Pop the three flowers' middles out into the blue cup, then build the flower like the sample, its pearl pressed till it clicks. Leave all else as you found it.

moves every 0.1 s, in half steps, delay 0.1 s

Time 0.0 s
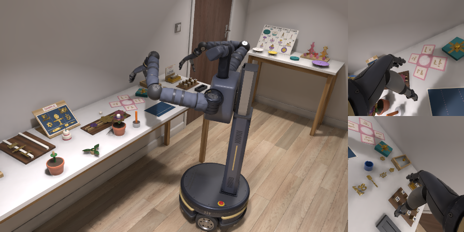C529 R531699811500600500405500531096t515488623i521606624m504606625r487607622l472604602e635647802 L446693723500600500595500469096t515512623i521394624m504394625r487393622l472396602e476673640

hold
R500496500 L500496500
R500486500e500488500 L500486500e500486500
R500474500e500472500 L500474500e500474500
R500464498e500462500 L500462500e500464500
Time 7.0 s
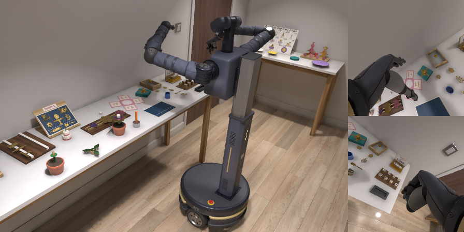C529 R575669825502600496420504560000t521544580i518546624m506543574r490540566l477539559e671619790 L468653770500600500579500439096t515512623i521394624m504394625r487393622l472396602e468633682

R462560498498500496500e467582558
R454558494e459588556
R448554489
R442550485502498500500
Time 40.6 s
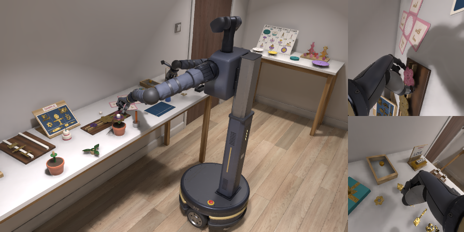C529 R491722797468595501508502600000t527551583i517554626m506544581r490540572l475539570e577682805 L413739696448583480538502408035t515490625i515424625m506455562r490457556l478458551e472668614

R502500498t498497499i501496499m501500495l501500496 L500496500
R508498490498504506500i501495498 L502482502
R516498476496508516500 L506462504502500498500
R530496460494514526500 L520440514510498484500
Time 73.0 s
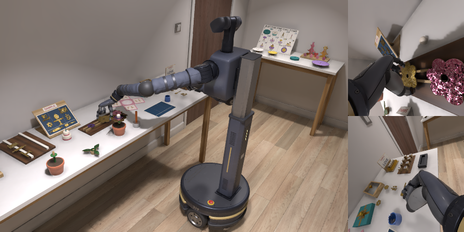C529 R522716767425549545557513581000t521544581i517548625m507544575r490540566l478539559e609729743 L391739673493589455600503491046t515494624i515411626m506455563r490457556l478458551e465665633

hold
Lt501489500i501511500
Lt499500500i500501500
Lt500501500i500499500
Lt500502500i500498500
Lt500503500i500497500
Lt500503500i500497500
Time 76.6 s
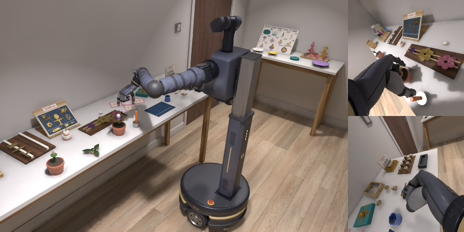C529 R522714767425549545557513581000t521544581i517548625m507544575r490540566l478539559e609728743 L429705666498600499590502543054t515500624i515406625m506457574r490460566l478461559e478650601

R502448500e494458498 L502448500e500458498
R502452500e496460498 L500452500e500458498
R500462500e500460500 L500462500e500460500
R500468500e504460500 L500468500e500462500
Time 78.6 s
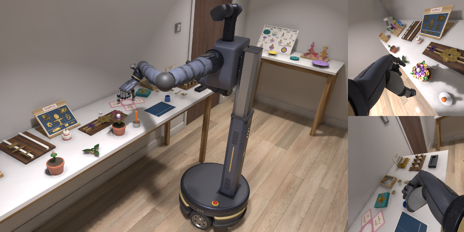C529 R509699754419549532543513589000t521544581i517548625m507544575r490540566l478539559e599711746 L434690640498600498582503557054t515500624i515406625m506457574r490460566l478461559e493634583

B500500565
R500498500 B500500569
B500500573
R500500500 B500500577
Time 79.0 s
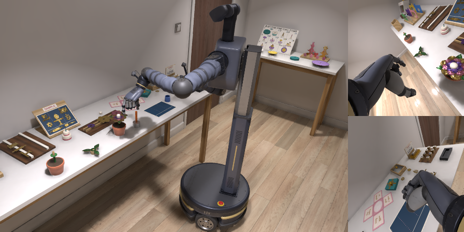C529 R497699736414549515525513596000t521544581i517548625m507544575r490540566l478539559e587711746 L446690609498600498569503572054t515500624i515406625m506457574r490460566l478461559e515634565

R500500498 B500500579
L502498498 B500500580
B500500581
B500500582
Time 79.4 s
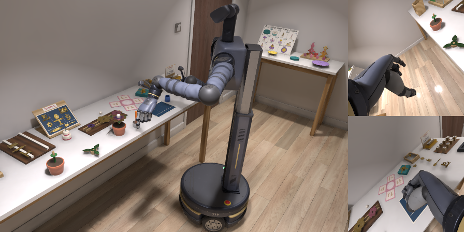C529 R488699715413549497504513599000t521544581i517548625m507544575r490540566l478539559e572711743 L465690581499600498553502585054t515500624i515406625m506457574r490460566l478461559e546634550

B500500582
B500500581
B500500579
B500500576
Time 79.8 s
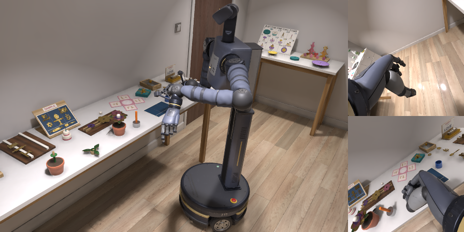C529 R484699685417549473476513596000t521544581i517548625m507544575r490540566l478539559e558711736 L500690549499600498527502596054t515500624i515406625m506457574r490460566l478461559e581634543

B500500572
L498500502 B500500568
B500500564
B500500559
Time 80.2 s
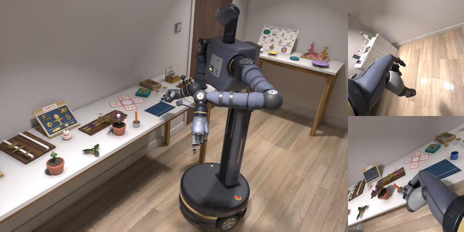C529 R486699663424549457457513590000t521544581i517548625m507544575r490540566l478539559e548711727 L528690533500600498507502600054t515500624i515406625m506457574r490460566l478461559e613634544

R500500502 B500500553
B500500547
R498500502 B500500541
B500500534
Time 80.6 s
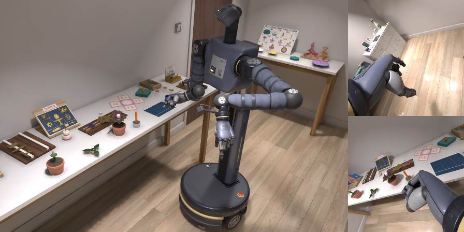C529 R492699643434549443441513580000t521544581i517548625m507544575r490540566l478539559e541711719 L559690524500600498488502599054t515500624i515406625m506457574r490460566l478461559e636634550

L498500502 B500500526
B500500518
L496498500 B500500511
R498500502 L496498500 B501500504
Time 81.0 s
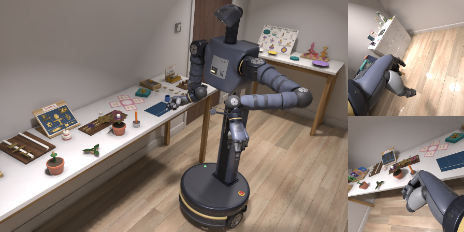C529 R495699635439549438434513574000t521544581i517548625m507544575r490540566l478539559e538711715 L572690522501600498479502598054t515500624i515406625m506457574r490460566l478461559e647634554

B508500500
B521500499
R496502498 B534500500
B545500500
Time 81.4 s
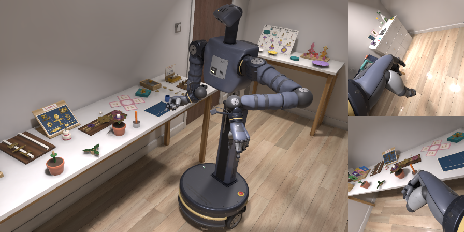C529 R493698633439549437434513574000t521544581i517548625m507544575r490540566l478539559e535711712 L571689520500600497478503598054t515500624i515406625m506457574r490460566l478461559e645634552

B553500500
B559500499
B560500499
B558500500
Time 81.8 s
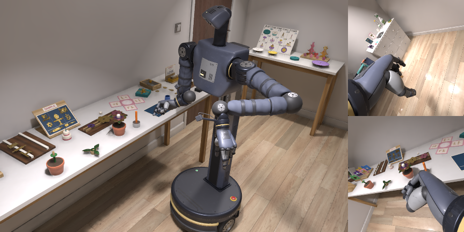C529 R475699618440549437434513574000t521544581i517548625m507544575r490540566l478539559e517711698 L552690505501600498479503598054t515500624i515406625m506457574r490460566l478461559e627634537

B553500500
B546500500
B535500500
B522500500
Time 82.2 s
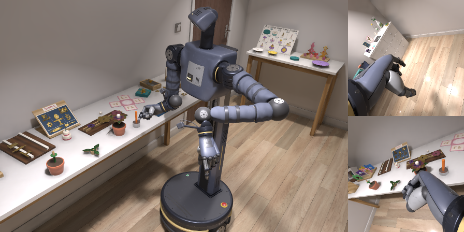C529 R456699602440549438434513574000t521544581i517548625m507544575r490540566l478539559e499711683 L533690489501600498479502598054t515500624i515406625m506457574r490460566l478461559e609634522

B509500499
B501500495
B499500487
B499500477
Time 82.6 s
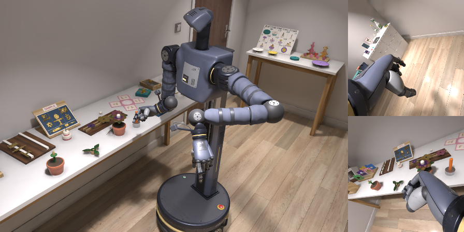C529 R452699599439549438434513574000t521544581i517548625m507544575r490540566l478539559e495711679 L528690486501600498479502598054t515500624i515406625m506457574r490460566l478461559e603634518

R496502500 L494502500 B500500467
B500500459
L496500502 B500500451
B500500444
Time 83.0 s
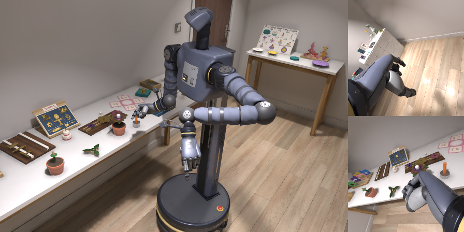C529 R448699609434549444442513580000t521544581i517548625m507544575r490540566l478539559e498711684 L513690489500600498488502599054t515500624i515406625m506457574r490460566l478461559e591634514

L500498502 B500500438
R498500502 B500500433
B500500428
B500500425
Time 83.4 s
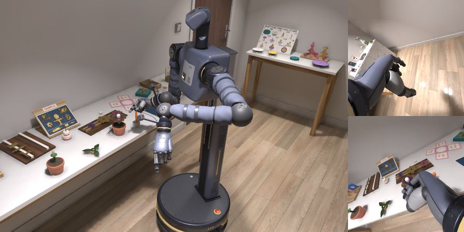C529 R442699628424549457458513590000t521544581i517548625m507544575r490540566l478539559e505711693 L484690498500600498507502600054t515500624i515406625m506457574r490460566l478461559e565634508

B500500422
L500498502 B500500421
B500500420
B500500421
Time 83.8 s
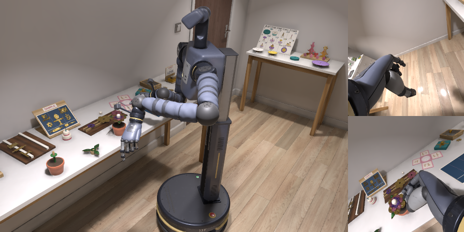C529 R440699651417549474477513596000t521544581i517548625m507544575r490540566l478539559e517711702 L454690515499600498528502596054t515500624i515406625m506457574r490460566l478461559e531634508

L500500500 B500500424
B500500427
B500500431
B500500436
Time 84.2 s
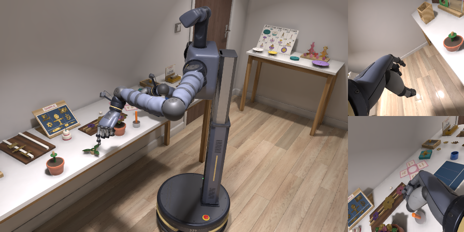C529 R444699677413549494501513599000t521544581i517548625m507544575r490540566l478539559e531711708 L425690542499600498550502587054t515500624i515406625m506457574r490460566l478461559e498634516

B500500443
B500500450
L502500498 B500500458
B500500466
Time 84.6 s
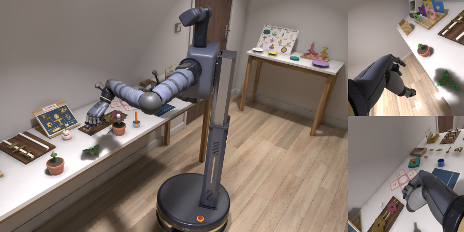C529 R452699698414549512521513597000t521544581i517548625m507544575r490540566l478539559e542711710 L405690570499600498567503575054t515500624i515406625m506457574r490460566l478461559e475634528

R500500498 B500500475
L502500498 B500500485
L502500496 B500500494
hold
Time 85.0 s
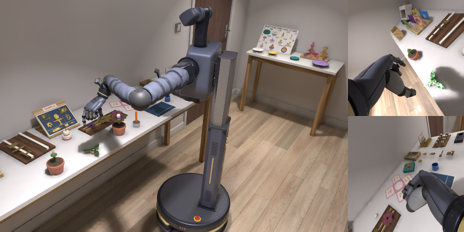C529 R456699705415549519529513595000t521544581i517548625m507544575r490540566l478539559e547711711 L400690581498600498572503569054t515500624i515406625m506457574r490460566l478461559e466634534

hold
hold
R500500500
hold
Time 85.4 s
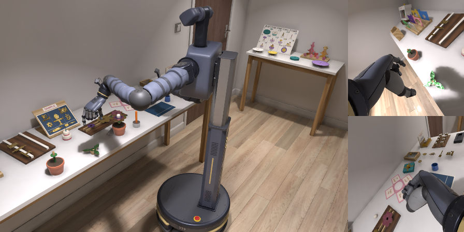C529 R456699705415549519529513595000t521544581i517548625m507544575r490540566l478539559e547711711 L400690581498600498573503569054t515500624i515406625m506457574r490460566l478461559e466634534

hold
L502516502t500492500i500507500
L502534504t500487500i500512500
L502558504t500488500i500511500
L502580506t500489500i500511500
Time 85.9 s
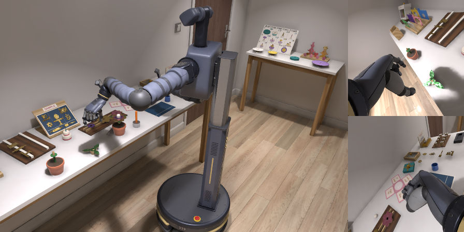C529 R456699705415549519529513595000t521544581i517548625m507544575r490540566l478539559e547711710 L400693581498600498573503569044t515493624i515413626m506457574r490460566l478461559e466635534

L500596504t501500500i500501500
L500602500t500495500i500506500m500500499r500500499l500500499
L500596498t500499500i500504500m499500500r501500500l501500500
L502582500t500497500i500505500r501500500
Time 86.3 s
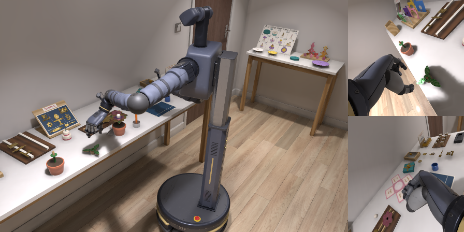C529 R456699705415549519529513595000t521544581i517548625m507544575r490540566l478539559e547711710 L400714582499600498573502569032t515486624i515421626m506457574r490460566l478461559e463641537

L502560502t500496500i500503500r500500501l500500501e488516514
L500538502t500499500r499500500
L498516500t501491499i501510498m501500499r499500498l500500499
Lt500498500i500501500m501500500r499500500l501500500
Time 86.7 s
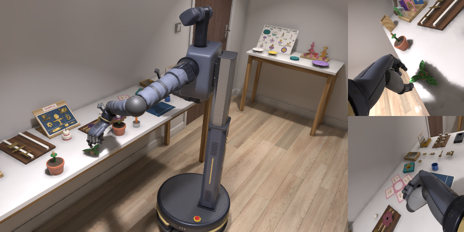C529 R456699705415549519529513595000t521544581i517548625m507544575r490540566l478539559e547711710 L400728582498600498573503569026t515482624i515426626m506457574r490460566l479461560e460645540

Lt500493499i500506499r500500499l500500499
Lt499502501i499496501r500500501l500500501
Lt499502500
hold
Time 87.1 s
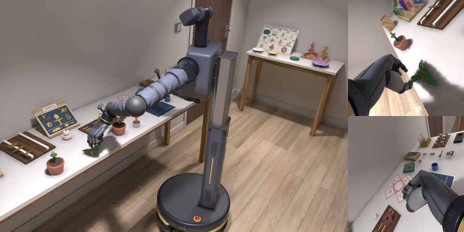C529 R456699705415549519529513595000t521544581i517548625m507544575r490540566l478539559e547711711 L400728582498600498573503569018t515477624i515431625m507457574r490460565l479461559e460646540

Lt500501500
hold
L502502500
L502516500500502500500
L500532500
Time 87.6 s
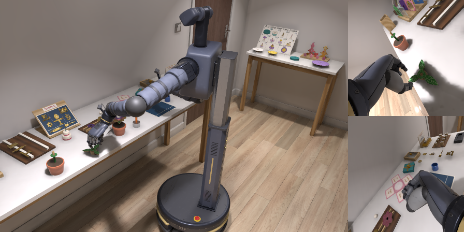C529 R456699705415549519529513595000t521544581i517548625m507544575r490540566l478539559e547711711 L400729582498600498573503569022t515480624i515427626m507457574r490460566l479461560e460646540

L500538500
L500538502500500502500
L500532502
L500524502
